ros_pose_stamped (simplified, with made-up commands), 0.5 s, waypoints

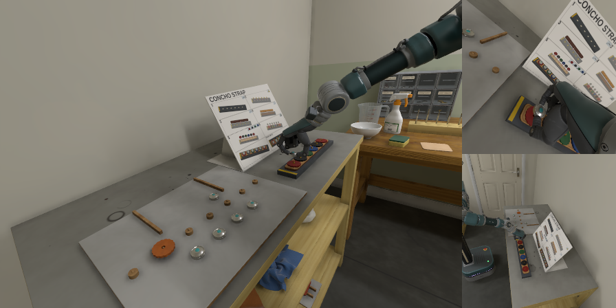R 436 -478 58, 0 0 -100, 98 -21 0, 14, tips 17 27 106, 17 66 108, 6 45 63, -10 42 56, -22 42 50. Base. Camera 283 194 352, 47 -80 -37, -88 -47 -9
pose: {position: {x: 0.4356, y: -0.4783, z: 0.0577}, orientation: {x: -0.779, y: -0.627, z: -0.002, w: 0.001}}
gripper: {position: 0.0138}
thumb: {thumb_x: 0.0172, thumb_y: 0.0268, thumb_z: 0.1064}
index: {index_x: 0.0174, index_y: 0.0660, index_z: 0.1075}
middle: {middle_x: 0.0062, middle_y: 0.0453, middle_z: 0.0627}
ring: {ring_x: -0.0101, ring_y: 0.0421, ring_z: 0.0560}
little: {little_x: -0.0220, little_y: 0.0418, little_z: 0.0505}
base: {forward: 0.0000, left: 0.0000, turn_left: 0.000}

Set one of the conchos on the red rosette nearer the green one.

pose: {position: {x: 0.4344, y: -0.4890, z: 0.0346}, orientation: {x: -0.780, y: -0.626, z: -0.003, w: 0.001}}
gripper: {position: 0.0105}
thumb: {thumb_x: 0.0173, thumb_y: 0.0279, thumb_z: 0.1054}
index: {index_x: 0.0184, index_y: 0.0631, index_z: 0.1066}
middle: {middle_x: 0.0062, middle_y: 0.0443, middle_z: 0.0647}
ring: {ring_x: -0.0101, ring_y: 0.0424, ring_z: 0.0569}
little: {little_x: -0.0210, little_y: 0.0408, little_z: 0.0525}
base: {forward: -0.0002, left: -0.0003, turn_left: 0.000}
